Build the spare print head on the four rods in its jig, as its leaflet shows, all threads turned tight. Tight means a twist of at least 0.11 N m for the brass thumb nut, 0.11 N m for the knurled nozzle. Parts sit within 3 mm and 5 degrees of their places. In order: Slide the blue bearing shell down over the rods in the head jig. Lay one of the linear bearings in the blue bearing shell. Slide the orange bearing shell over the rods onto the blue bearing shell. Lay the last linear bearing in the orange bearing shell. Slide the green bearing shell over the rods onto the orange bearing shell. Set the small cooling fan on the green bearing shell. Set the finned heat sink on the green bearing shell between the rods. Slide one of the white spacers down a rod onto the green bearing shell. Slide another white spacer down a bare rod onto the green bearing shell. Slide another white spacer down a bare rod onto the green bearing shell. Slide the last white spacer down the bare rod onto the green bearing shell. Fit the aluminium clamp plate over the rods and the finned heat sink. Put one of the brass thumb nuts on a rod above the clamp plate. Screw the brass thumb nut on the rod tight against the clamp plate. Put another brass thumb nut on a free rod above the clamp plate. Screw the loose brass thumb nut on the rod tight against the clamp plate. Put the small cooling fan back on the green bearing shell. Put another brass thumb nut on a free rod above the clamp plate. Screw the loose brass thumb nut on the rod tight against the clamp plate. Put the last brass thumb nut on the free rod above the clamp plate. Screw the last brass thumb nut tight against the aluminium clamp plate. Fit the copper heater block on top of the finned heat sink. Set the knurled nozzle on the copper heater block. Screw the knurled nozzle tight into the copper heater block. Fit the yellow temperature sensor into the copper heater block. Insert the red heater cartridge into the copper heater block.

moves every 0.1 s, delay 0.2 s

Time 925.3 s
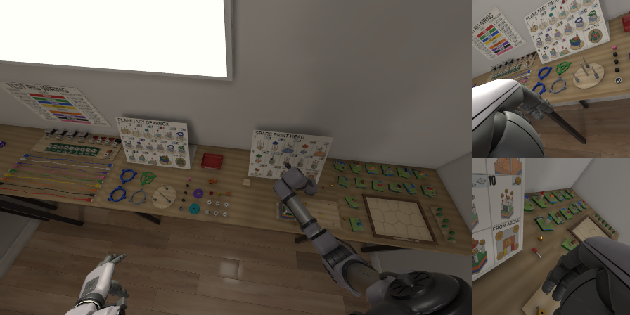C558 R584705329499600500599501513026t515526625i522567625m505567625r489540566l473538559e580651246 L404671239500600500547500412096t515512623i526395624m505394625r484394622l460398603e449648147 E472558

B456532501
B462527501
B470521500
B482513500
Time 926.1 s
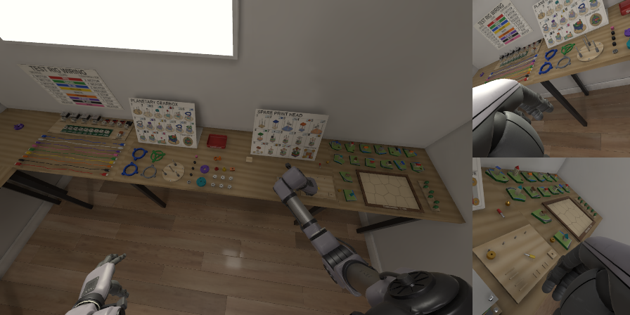C558 R584705330499600500599501513026t515526625i522567625m505567625r489540566l473538559e581651248 L405671241500600500547500412096t515512623i526395624m505394625r484394622l460398603e449647149 E472558

hold
hold
R500513499
R500528498
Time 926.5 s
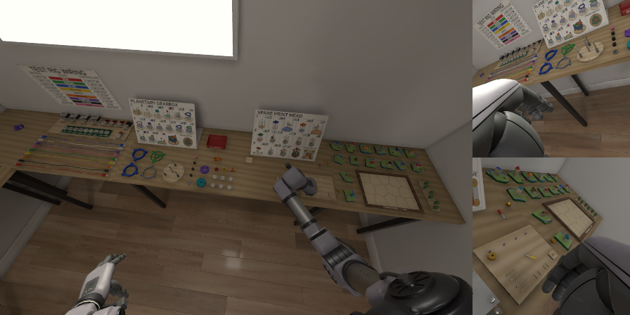C558 R585705331499600500599501513026t515526625i522567625m505567625r489540566l473538559e581651248 L405671241500600500547500412096t515512623i526395624m505394625r484394622l460398603e449648149 E472558

R500538498
R500540498500500499500
R500532498
R500522498
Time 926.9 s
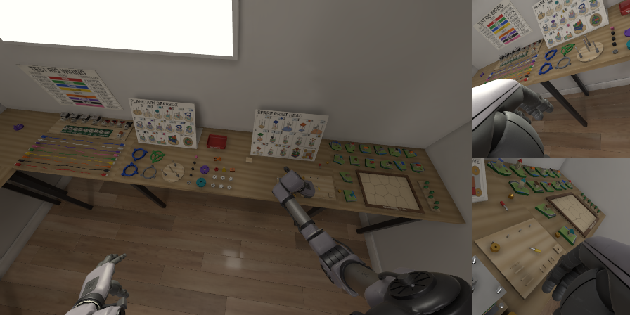C558 R585715330499600500599501513026t515526625i522567625m505567625r489540566l473538559e578652248 L405671241500600500547500412096t515512623i526395624m505394625r484394622l460398603e449648149 E472558

R500510500
hold
hold
hold
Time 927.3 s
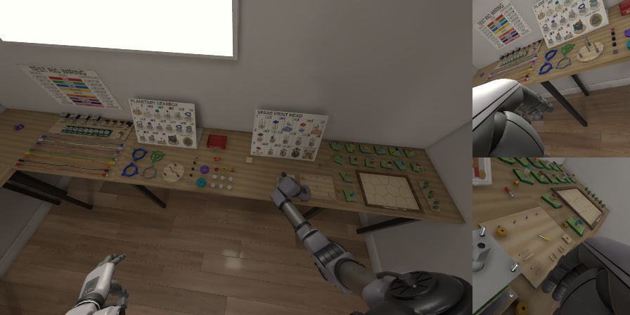C558 R585725330500600500599500513026t515526625i522567625m505567625r489540566l473538559e575652249 L405671241500600500547500412096t515512623i526395624m505394625r484394622l460398603e449648149 E472558

R499520506
R499537512
R497527509
R499510503
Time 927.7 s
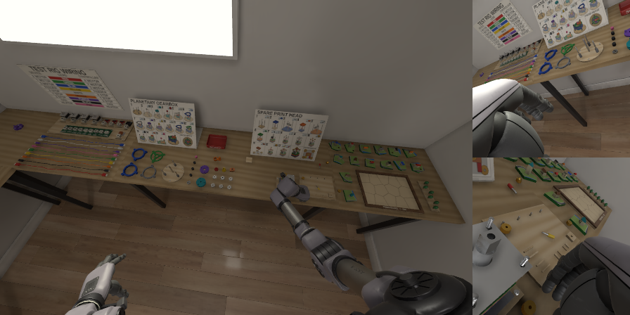C558 R584731331500600499599500513026t515526625i522567625m505567625r489540566l473538559e573652251 L405672241500600500547500412096t515512623i526395624m505394625r484394622l460398603e449648149 E472558

hold
hold
hold
hold
Rt500505500i500497500m500496500
